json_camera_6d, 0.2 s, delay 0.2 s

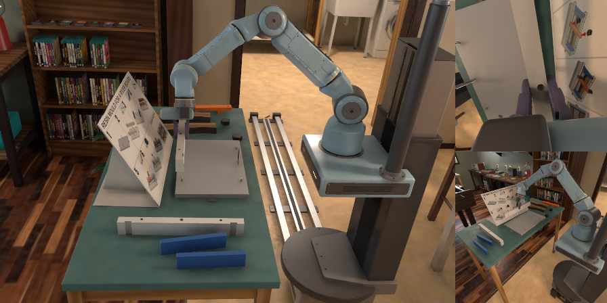R -140 -52 1365, -1 99 15, -100 0 -8, 23. Base. Camera 1555, 5 -87 -49
{"arm": {"position": [-0.140, -0.052, 1.365], "rotation": [0.074, 0.147, -0.986, -0.997, -0.004, -0.076], "gripper": 0.023}, "base": [0.000, 0.000, 0.000]}

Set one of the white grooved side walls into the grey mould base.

{"arm": {"position": [-0.132, -0.050, 1.361], "rotation": [0.077, 0.149, -0.986, -0.997, -0.011, -0.080], "gripper": 0.011}, "base": [0.000, 0.000, 0.000]}
